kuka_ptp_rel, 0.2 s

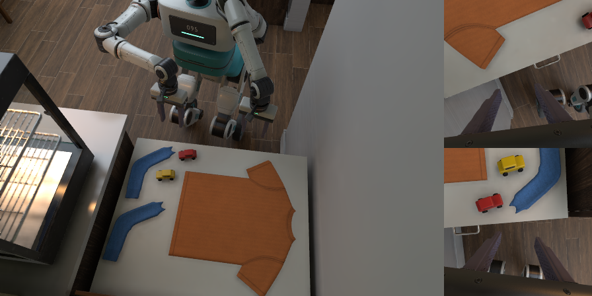R joints 99 6 -87 82 -90 93 -104, 478 35 841, 14 0 -99, 0 -100 0, 70. L joints 147 -13 145 109 35 54 132, 409 361 842, 0 -1 -100, 0 -100 1, 70. Torso joints 194. Base. Camera 1061 448 1829, -47 -16 -87, -34 94 1

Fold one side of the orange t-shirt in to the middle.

R: PTP_REL {A1 0.08, A2 0.02, A3 0.03, A4 0.22, A5 0.01, A6 0.05, A7 0.20}
L: PTP_REL {A1 0.26, A2 -0.02, A3 -0.06, A4 0.25, A5 -0.01, A6 -0.03, A7 -0.14}
SET_base({forward 56.7, left 2.1, turn_left 4.82})
